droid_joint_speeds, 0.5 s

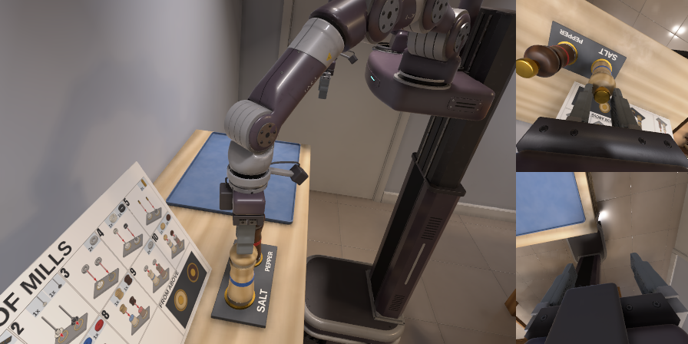R joints 7 10 47 125 -9 -2 2, 266 -211 1064, 0 0 -100, 0 -100 0, 94. L joints 49 68 14 49 0 49 -35, 409 598 1015, 0 0 -100, -24 97 0, 33. Torso joints 923. Base. Camera 346 1034 1431, 9 -85 -52, -98 -16 8

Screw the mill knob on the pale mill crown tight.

[0.00, 0.00, 0.00, 0.00, 0.00, 0.00, 0.00, 0.00, 0.00, 0.01, -0.01, -0.01, 0.00, 0.02, 1.05, 0.65, 0.000, 0.000, 0.000, 0.000]
